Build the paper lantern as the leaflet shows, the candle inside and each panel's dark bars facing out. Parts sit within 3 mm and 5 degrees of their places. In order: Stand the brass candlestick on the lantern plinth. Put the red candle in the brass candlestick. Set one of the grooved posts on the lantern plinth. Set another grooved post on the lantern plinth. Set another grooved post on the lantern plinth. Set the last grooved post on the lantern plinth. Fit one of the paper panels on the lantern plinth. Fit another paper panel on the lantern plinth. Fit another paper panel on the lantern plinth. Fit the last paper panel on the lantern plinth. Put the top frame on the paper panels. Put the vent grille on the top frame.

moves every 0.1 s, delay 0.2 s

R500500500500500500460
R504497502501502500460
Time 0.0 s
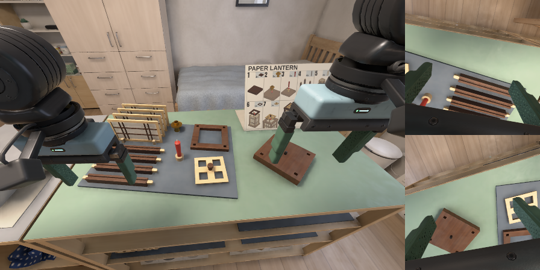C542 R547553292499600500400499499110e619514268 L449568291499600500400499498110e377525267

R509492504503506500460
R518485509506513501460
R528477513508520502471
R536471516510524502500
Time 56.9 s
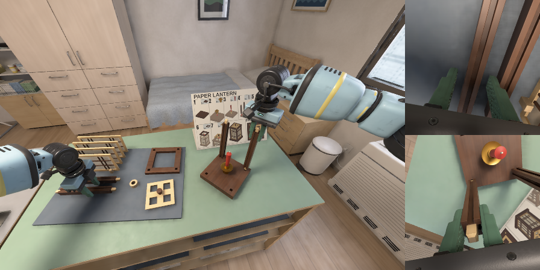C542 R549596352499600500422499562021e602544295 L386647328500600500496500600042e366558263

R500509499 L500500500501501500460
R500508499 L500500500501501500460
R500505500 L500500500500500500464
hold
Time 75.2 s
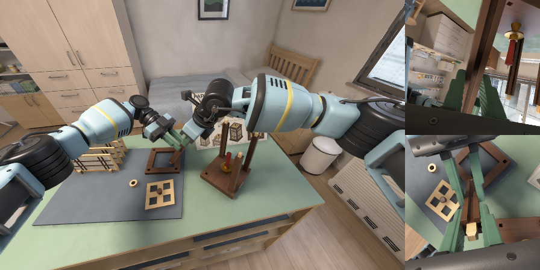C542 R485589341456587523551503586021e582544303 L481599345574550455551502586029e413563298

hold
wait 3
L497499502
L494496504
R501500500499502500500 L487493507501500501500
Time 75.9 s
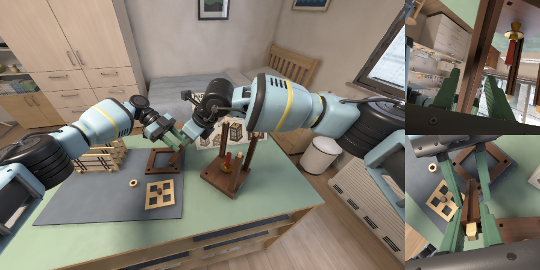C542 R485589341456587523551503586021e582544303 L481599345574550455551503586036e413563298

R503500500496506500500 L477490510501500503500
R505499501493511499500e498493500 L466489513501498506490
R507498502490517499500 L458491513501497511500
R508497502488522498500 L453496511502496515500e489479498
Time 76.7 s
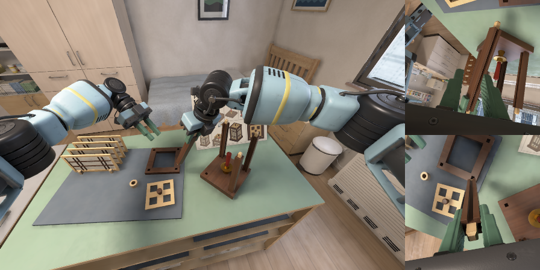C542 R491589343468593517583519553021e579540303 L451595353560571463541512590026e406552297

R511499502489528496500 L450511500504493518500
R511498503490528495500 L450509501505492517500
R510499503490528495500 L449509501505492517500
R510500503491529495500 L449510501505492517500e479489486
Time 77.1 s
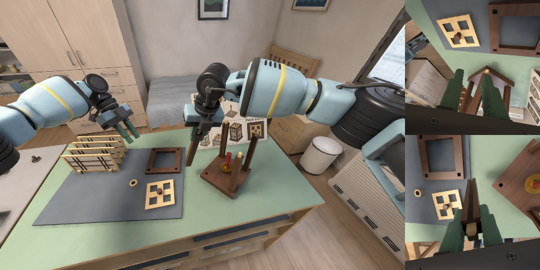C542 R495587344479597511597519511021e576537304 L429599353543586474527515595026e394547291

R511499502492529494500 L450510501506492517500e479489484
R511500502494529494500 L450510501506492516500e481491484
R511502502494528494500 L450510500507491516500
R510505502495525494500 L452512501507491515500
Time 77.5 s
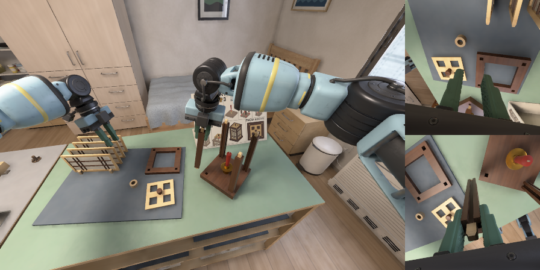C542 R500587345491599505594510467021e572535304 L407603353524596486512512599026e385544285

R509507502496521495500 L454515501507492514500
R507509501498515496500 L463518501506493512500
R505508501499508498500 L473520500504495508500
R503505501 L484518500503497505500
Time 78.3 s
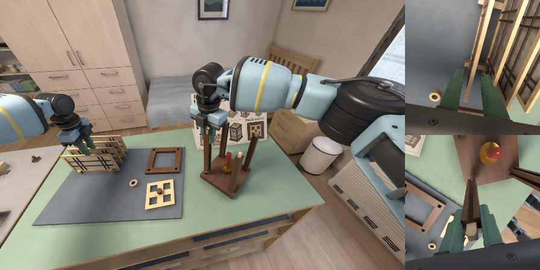C542 R504592346500600500578500438021e570536304 L383615354500600500496500600026e378546278

hold
hold
R500501500 L500503500
R500502501 L500507501500500501500
R499504502499499501500 L500512501501500501500
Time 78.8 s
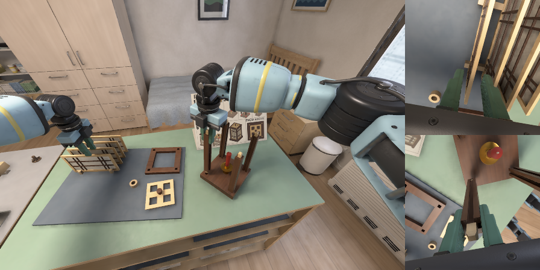C542 R504592346500600500578500437021e570536304 L383616354500600500496500600026e378547279

R499504502 L500516501e501503501
R499505501 L499517500
R500506500 L500515500
R500507500 L500511500
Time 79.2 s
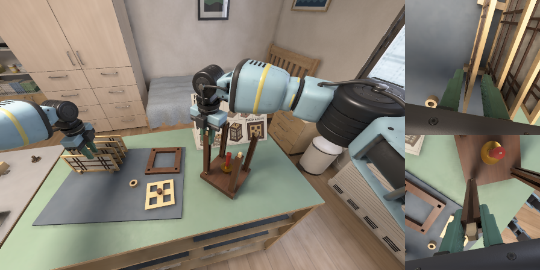C542 R504594346499600499579500438021e569537304 L383622354499600501496499600026e378548279

R501509500 L500506501
R500510500 L500502500
R500509500 L500501499500500500474
R500507500
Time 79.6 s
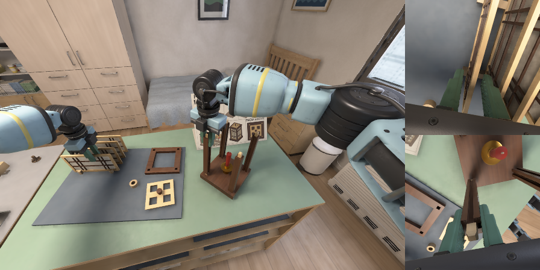C542 R504598346499600499579500438021e570539305 L383625354499600501497499600026e379550279

R500504500
R500502500
hold
hold
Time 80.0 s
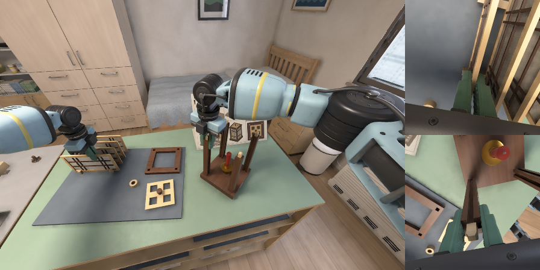C542 R504599346499600499579500438021e569540305 L383625354499600501496499600005e379550279

hold
L500496501
L500490501
L500481500
L500474500
L500474501
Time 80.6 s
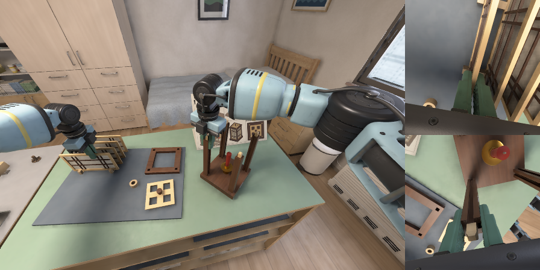C542 R504599346499600499579500438021e569540305 L383621354499600501496499600005e378548279

L500481501
L500490500
hold
hold
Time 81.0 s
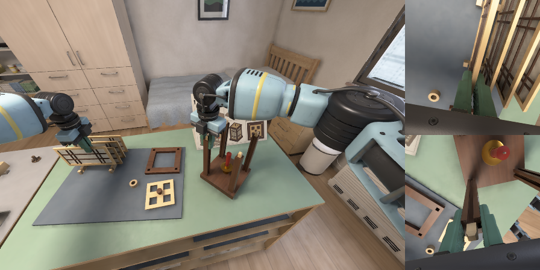C542 R504599346499600499579500438021e569540305 L383613354499600501496499600005e377545278

hold
R500502500500500500514 L504493500501500499500
L509486498502499498500
L520478496503497495500e492488490
L531474493504495491500e490487487
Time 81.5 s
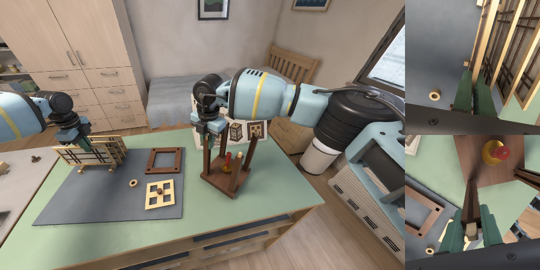C542 R504599346499600499579500438029e569540305 L384611354500600502496498600005e376544277

L540472491506494488500e487490483
R500499500 L546473490507493485500e486495482
R500496499 L549476489506492484500e488498484
R500488500 L551476489506492484500e490498485
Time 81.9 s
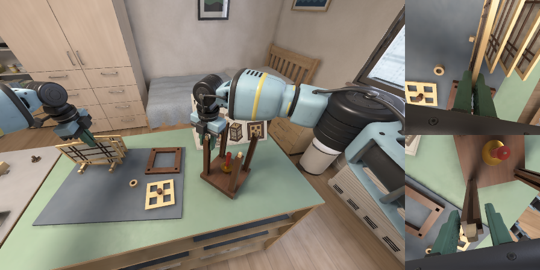C542 R504600346499600499579500438035e569541305 L398600351514599510488492599005e371540270

R499477500499501502500 L552476489506493484500e491499486
R498468500498503503496 L552477488506493484500e493499489
R497461500496505506500 L551477488505493483500
R494455500494508509500 L550475489505493483500
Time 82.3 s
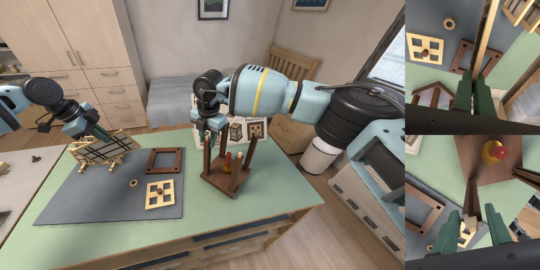C542 R504593346497600498578501437035e570537304 L420591346534591522474487596005e367539265

R493457499491510510500 L551477488504494483500
R492457498490510511500 L551477489504494483500
R490456498490510512500 L550477489504494482500e500498500
R489457499490510512500 L549476488504495482500e501495501
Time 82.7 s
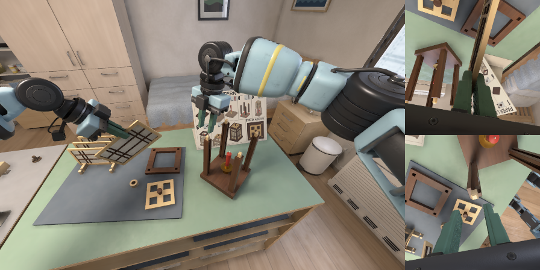C542 R501574346484598489569504428031e569531304 L442581341552579532461488591005e366540263

R488458498489510511500 L547476488503496483500
R487462498490509510500 L544478490503496484500
R486472497492507508500 L537483492502496487500
R486482496494505505500 L529486493502497489500
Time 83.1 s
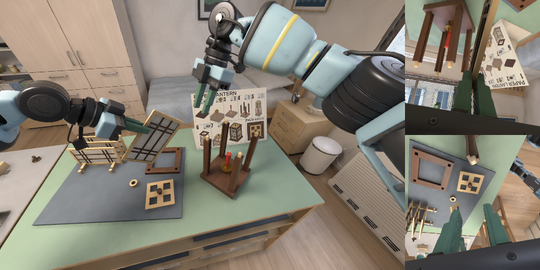C542 R497556345465591478557503418031e566527303 L463570336567562541452495588005e367538265

R489493496496503503500 L519490495501499493500
R492500497 L511494496501500496500
L505497499500500498500
R499501499 L502499500500500499500
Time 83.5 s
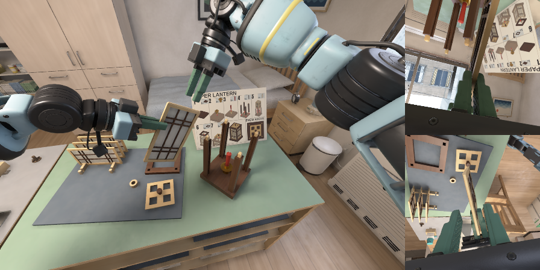C542 R492549344457587474552500414031e563526303 L474565333574551544449500586005e369538268

hold
hold
R499502499500501500500
R497504497
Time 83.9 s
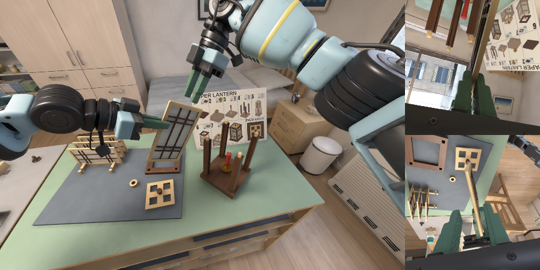C542 R491550343457587474552500414031e563526303 L475565333574550544449500586005e369538268

R494508495501501500500
R492512494501501500500
R492513494500501500500
R493513495
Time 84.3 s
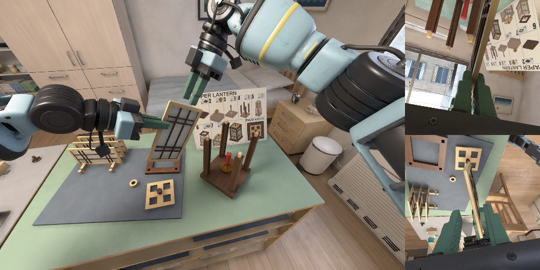C542 R489552342457587475551501414031e565528303 L475565333574550544449500586005e369538268

R495509497
R498506499
R499502499
hold
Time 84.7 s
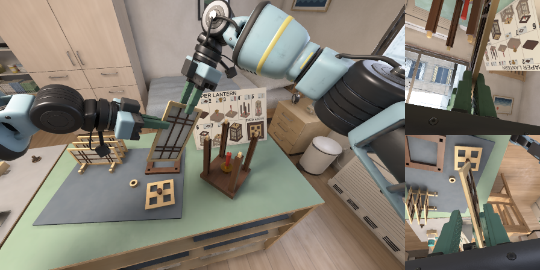C542 R487557340457587475550500413031e565530303 L475565333574550544449500586005e369538268

hold
R500500500500500500468
hold
hold
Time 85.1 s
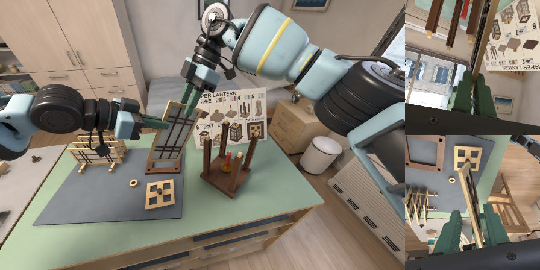C542 R486557340457587475550500413031e565530303 L475565333574550544449500586005e369538268

hold
hold
hold
hold
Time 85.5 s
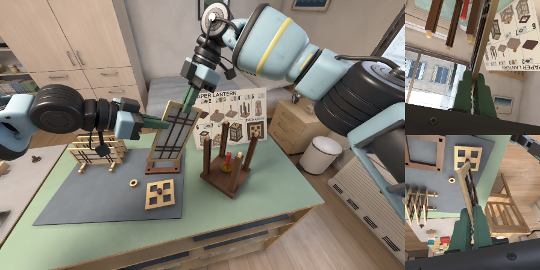C542 R486557340457587475550500413005e565530303 L475565333574550544449500586005e369538268

hold
L500500499500500500515
hold
L500500500
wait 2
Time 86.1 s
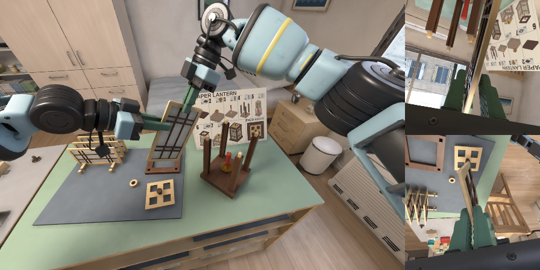C542 R486557340457587475550500413005e565530303 L475565333574550544449500586020e369538268

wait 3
L498499499
L494497498
R502498501501498500500 L485496496500500502500
R505494502504495500500 L474496495500501504500
R509489504507489500500 L464500498499502508506e487499479
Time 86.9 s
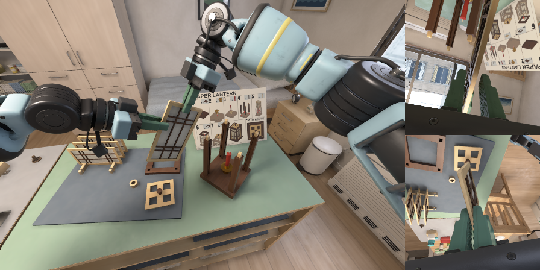C542 R487557340457587475551501414005e565530303 L472564332574551544449500586020e367538265

R515483506510482500500 L456507503498503512500e490499482
R520480509512477500500 L454516510497504515500e494500489
R522477510514474499500 L454523516496505517500
R522477510514473499500 L456527520496506517500
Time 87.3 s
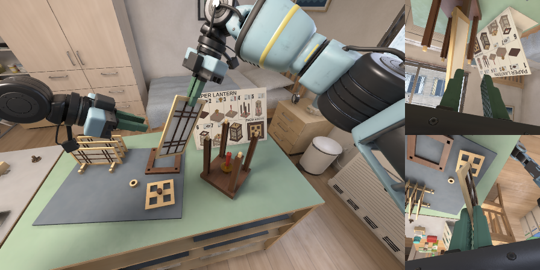C542 R493550343462590478570512430005e565526303 L454566334566563540453494588026e363538258

R523477510513472498500 L456529521496506517500
R524477511513472498500 L456529521496506517500
R525478511512471498500 L456528521496506518500
R526481511511471498500 L456528521495506518500e510497516
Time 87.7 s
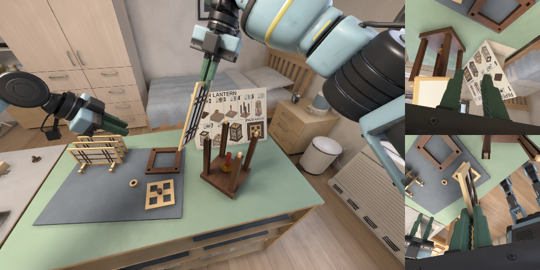C542 R503541347472595484592521467005e562519300 L435578342552580530463489592026e365539261

R527484511510471497500 L457529521494507517500e513497520
R528486512510471496500 L457528522494507516500e515499521
R528488513509470496500 L457528522494507516500e517501522
R529492513508470496500 L457528521494507516500e519502523
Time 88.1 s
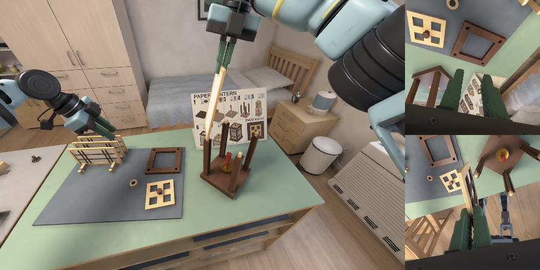C542 R514533352482598489598519511005e559513298 L416590351533593518476489597026e370539269

R530498513507470495500 L457531520494508516500
R531499513507470495500 L459530520494508516500
R529502513506471495500 L463532518494507514500
R525507511505475495500 L472531514495505511500
